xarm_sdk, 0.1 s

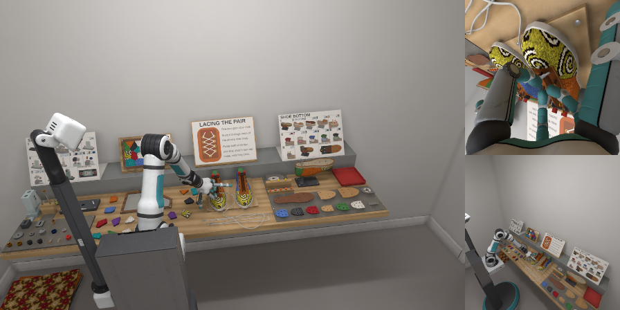R 546 -265 102, 34 -53 -78, 94 23 25, 13, tips 0 -14 133, 113 -37 129, 9 12 133, -8 12 133, -113 -37 129. Base. Camera -833 -279 1203, 85 -6 -53, -10 -99 -5
arm.set_servo_cartesian([546.5, -265.3, 102.2, 161.9, 35.2, 93.2])
arm.set_gripper_position(70)
arm.move_thumb(0.0, -14.4, 132.7)
arm.move_index(113.0, -36.7, 129.0)
arm.move_middle(8.7, 11.7, 132.7)
arm.move_ring(-8.2, 12.0, 132.9)
arm.move_little(-112.9, -36.7, 129.1)
base.move(0.0, 0.0, 0.0)

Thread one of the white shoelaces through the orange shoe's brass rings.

arm.set_servo_cartesian([548.0, -267.4, 92.0, 161.8, 30.4, 94.1])
arm.set_gripper_position(69)
arm.move_thumb(0.0, -15.1, 133.2)
arm.move_index(113.1, -36.8, 129.3)
arm.move_middle(8.8, 11.8, 132.7)
arm.move_ring(-8.3, 12.2, 132.9)
arm.move_little(-112.8, -36.6, 129.2)
base.move(-0.1, -0.2, 0.0)
